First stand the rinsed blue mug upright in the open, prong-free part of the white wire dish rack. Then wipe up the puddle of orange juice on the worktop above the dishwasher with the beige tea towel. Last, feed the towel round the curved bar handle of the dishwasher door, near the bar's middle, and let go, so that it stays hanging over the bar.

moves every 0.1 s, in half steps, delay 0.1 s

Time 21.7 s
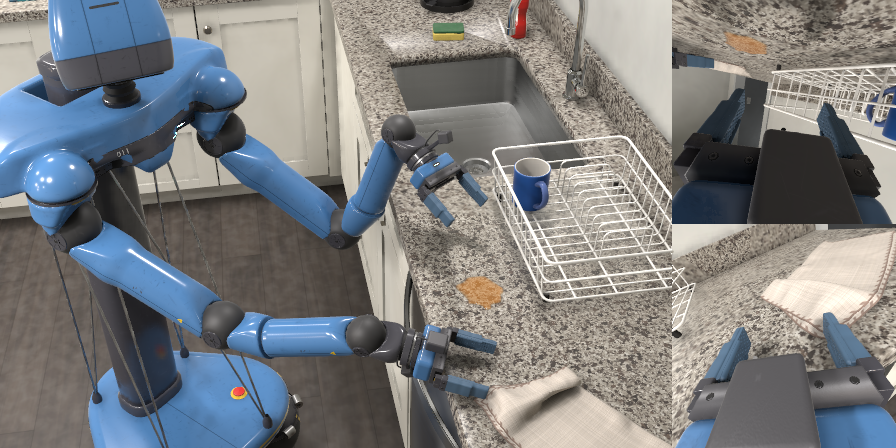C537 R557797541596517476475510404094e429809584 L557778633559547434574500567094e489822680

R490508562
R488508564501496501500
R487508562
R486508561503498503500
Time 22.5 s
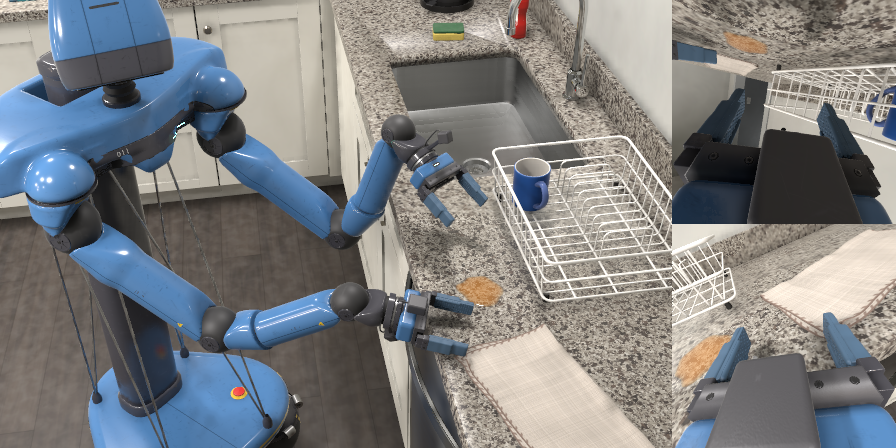C537 R550797568597516481479510403094e423823597 L557778633559547434574500567094e489822680

R480508561501494501500
R480508561503494503500
R480508561503494503500
R479508560
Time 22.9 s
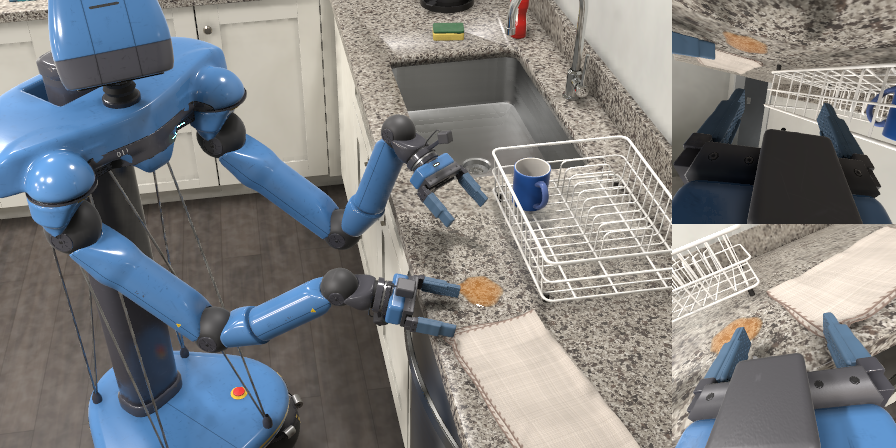C537 R545797581597516485483509402094e420828602 L557778633559547434574500567094e489822680

R484508548503496503500
R492508526
hold
hold
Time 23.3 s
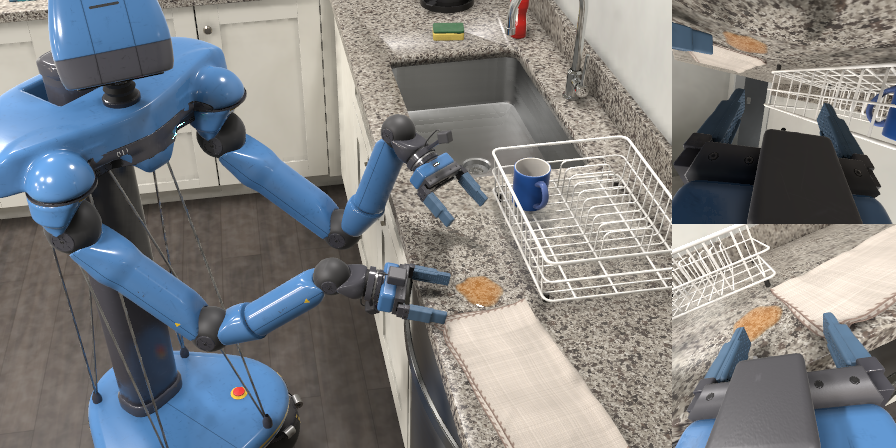C537 R542797587598516486484509402094e418830605 L557778633559547434574500567094e489822680

hold
R501502501 L500496500
R503494500e500488500 L500486500e500488500
R501480501e499474499 L500476500e497476500
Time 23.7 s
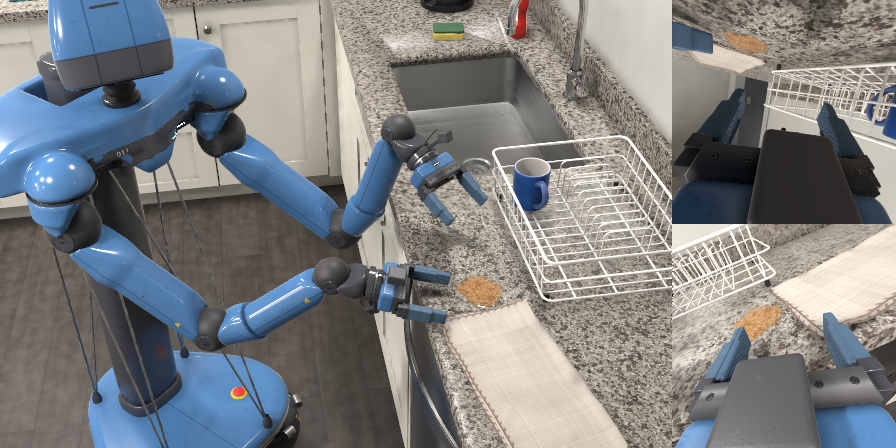C537 R543797588598517486485510402094e418829605 L557777633559547434574500567094e489821680

R500466500e497464500 L500466500e497466500
R499458501e500460500 L499458501e500460500
R500450500e503456500 L499450501e504454499
R500448500e503456500 L500450500e504454499
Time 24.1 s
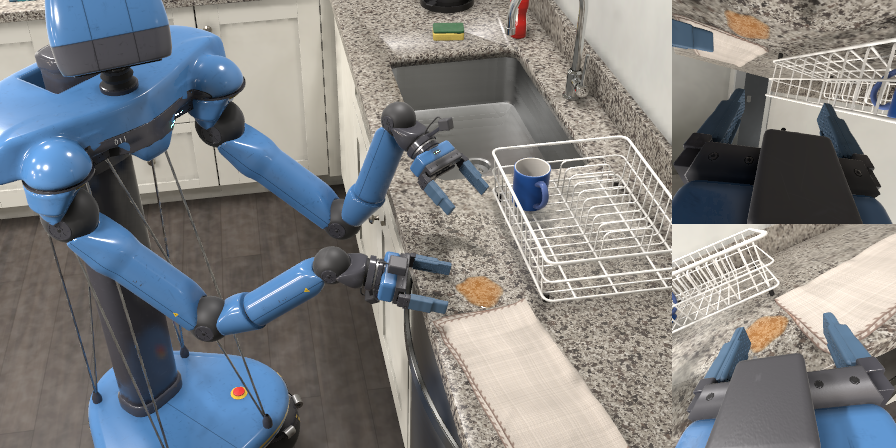C537 R543788588598518487485510402094e419820605 L557767633559547434574500567094e490812680

R500454500e500458500 L500456500e501458499
R500460500e499462499 L500460500e499462499
R500460500e500462500 L500460500e500462500
R499462499e497464500 L500460500e499462499
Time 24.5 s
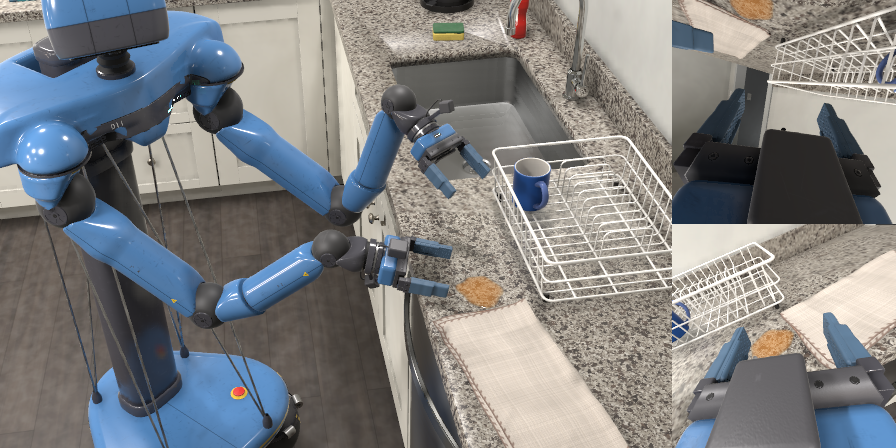C537 R543779588598518487485510402094e419813605 L557759633559547434574500567094e490805680

R499460499e497462500 L500460500e499462499
R500458500e500460500 L499458501e500460500
R500460500e500462500 L499460501e497462500
R499460501e499462501 L500460500e499462499
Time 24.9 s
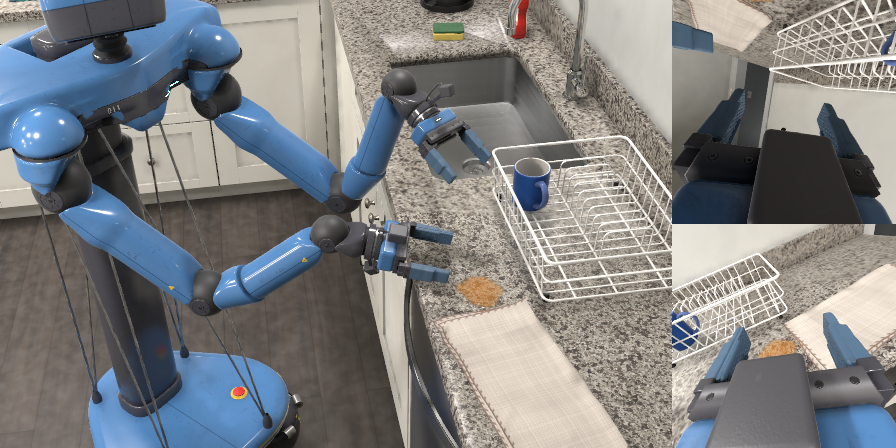C537 R543769587598518487485510402094e419802605 L557749633559547434574500567094e490794680

R499462501e497462500 L500462500e497462500
R500460500e497460500 L499460499e497462500
R500458500e500460500 L499456499e500460500
R500460500e500462500 L500460500e500462500
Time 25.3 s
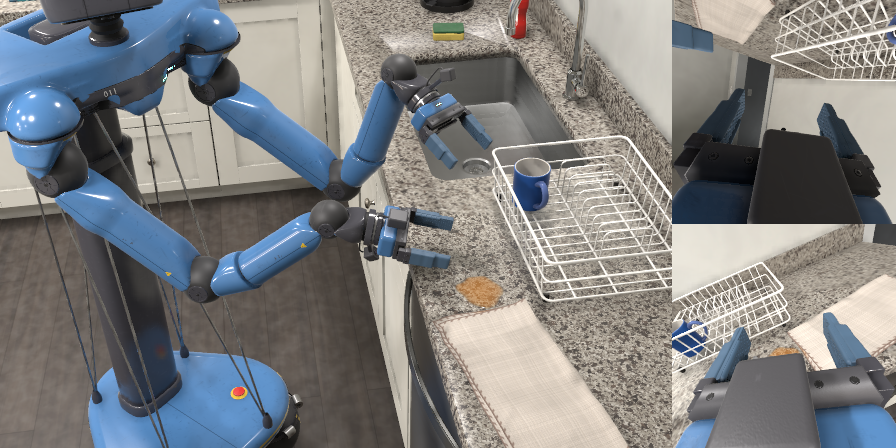C537 R543760588598518487485510402094e419792605 L557740633559547434574500567094e490785680

R500460500e500462500 L499462501e500462500
R500462500e497464500 L499462501e497464500
R499460501e497462500 L500460500e499462499
R499460501e497462500 L500458500e500460500
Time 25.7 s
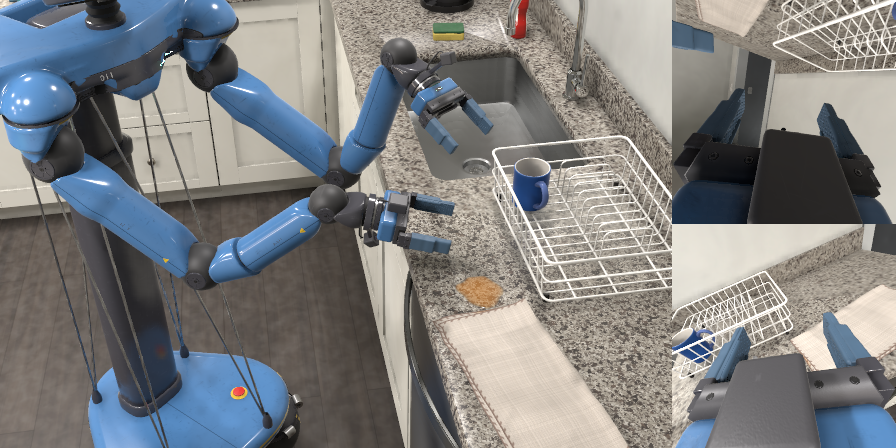C537 R543751588598518487485510402094e419784605 L557731633559547434574500567094e490776680

R500460500e497462500 L500460500e499462499
R500466500e497464500 L499466501e496466501
R499476499e494470500 L500476500e492474503
R499486499e494482500 L500486500e493486502
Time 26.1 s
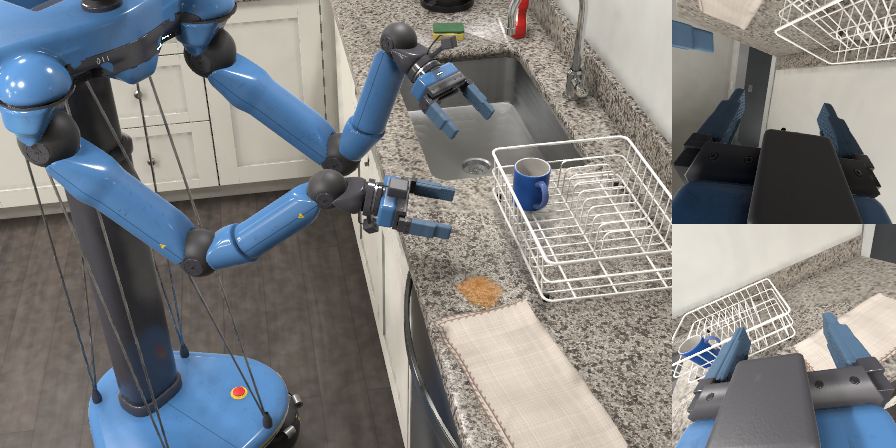C537 R543744588598518487485510402094e418776605 L557724633559547434574500567094e489768680

R500494500
hold
hold
hold
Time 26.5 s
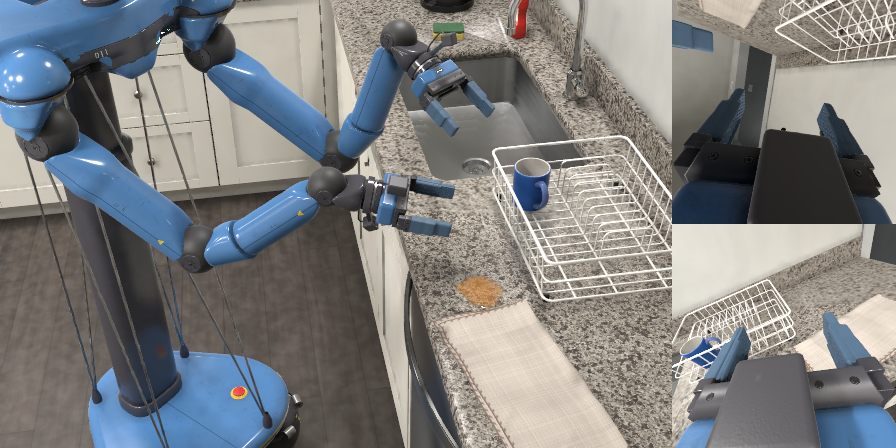C537 R543743588598518487485510402094e418775605 L557723633559547434574500567094e489768681

hold
R501542482496490516488 L505522480519516483496
R504590462492478534477 L512546462540532467492
R505608452491474541500 L516554452547536462500
